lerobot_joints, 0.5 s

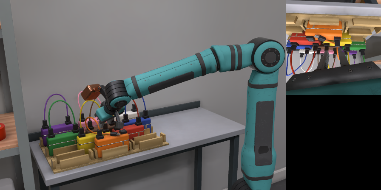R joints -48 -5 113 -46 61 70, 562 341 170, 65 -22 -73, 13 98 -17, 30. Base. Camera -442 1144 645, 67 -69 -27, -72 -69 -3
{"j1.pos": -47.5, "j2.pos": -5.4, "j3.pos": 112.9, "j4.pos": -45.9, "j5.pos": 60.9, "j6.pos": 70.4, "grip.pos": 27, "forward.pos": 0.0, "left.pos": 0.0, "turn_left.pos": 0.0}

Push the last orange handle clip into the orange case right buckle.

{"j1.pos": -32.3, "j2.pos": -0.7, "j3.pos": 102.4, "j4.pos": -5.6, "j5.pos": 75.1, "j6.pos": 6.8, "grip.pos": 27, "forward.pos": -0.2, "left.pos": -0.1, "turn_left.pos": 0.0}
